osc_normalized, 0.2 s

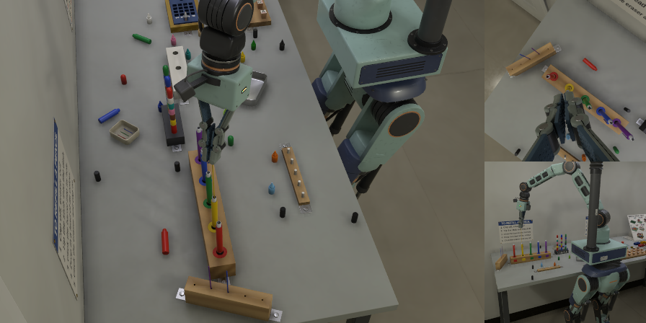R 474 386 1074, 15 15 -98, 75 -66 1, 2. Base. Camera 600 1131 1921, -16 -63 -76, -97 24 0

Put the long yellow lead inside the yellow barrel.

[-0.003, -0.007, -0.097, 0.000, 0.000, 0.000, 1.00, 0.000, 0.000, 0.000]
